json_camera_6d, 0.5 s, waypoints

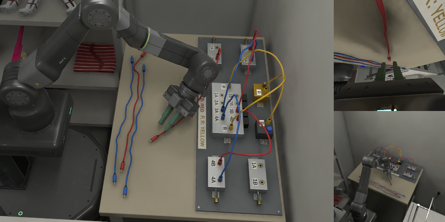R -6 43 1313, -54 78 32, 65 62 -44, 20. Base. Camera 1948, 0 -57 -82
{"arm": {"position": [-0.006, 0.043, 1.313], "rotation": [0.538, 0.031, 0.842, 0.648, 0.624, -0.437], "gripper": 0.020}, "base": [0.000, 0.000, 0.000]}

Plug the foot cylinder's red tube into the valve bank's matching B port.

{"arm": {"position": [-0.033, 0.076, 1.321], "rotation": [0.533, 0.027, 0.845, 0.655, 0.620, -0.433], "gripper": 0.020}, "base": [0.000, 0.000, 0.000]}
